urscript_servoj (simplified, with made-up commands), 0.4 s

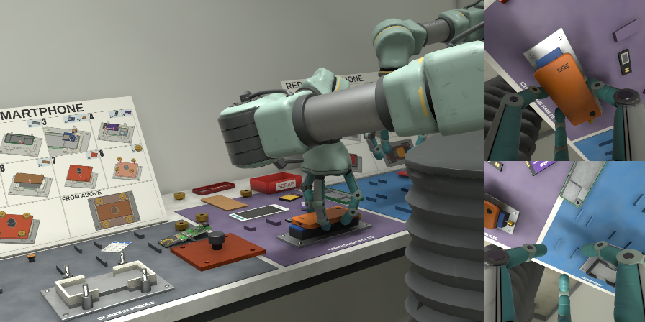R joints 118 68 -118 131 -114 99 -34, 358 -324 120, 0 0 -100, -45 -89 0, 59, tips 0 -38 140, 33 18 139, -33 19 140. L joints 77 0 -84 95 -143 117 27, 415 -101 37, 1 -3 -100, 89 -45 2, 57, tips 0 46 148, 23 -23 147, -23 -23 147. Torso joints 328. Base. Camera -11 897 379, 51 -83 -20, -86 -51 -5
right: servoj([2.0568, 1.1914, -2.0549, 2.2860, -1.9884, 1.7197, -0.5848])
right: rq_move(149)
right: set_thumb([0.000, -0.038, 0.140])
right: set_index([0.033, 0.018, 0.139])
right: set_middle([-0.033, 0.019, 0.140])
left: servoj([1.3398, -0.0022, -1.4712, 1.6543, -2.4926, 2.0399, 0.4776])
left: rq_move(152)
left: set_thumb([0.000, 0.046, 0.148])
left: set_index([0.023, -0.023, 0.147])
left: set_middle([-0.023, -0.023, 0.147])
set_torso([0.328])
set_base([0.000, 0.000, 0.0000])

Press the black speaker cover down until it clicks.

right: rq_move(148)
right: set_index([0.033, 0.019, 0.139])
left: servoj([1.3392, -0.0019, -1.4726, 1.6552, -2.4919, 2.0421, 0.4782])
left: rq_move(137)
left: set_thumb([0.000, 0.053, 0.148])
left: set_index([0.027, -0.024, 0.147])
left: set_middle([-0.027, -0.023, 0.147])
set_base([0.000, 0.000, 0.0003])
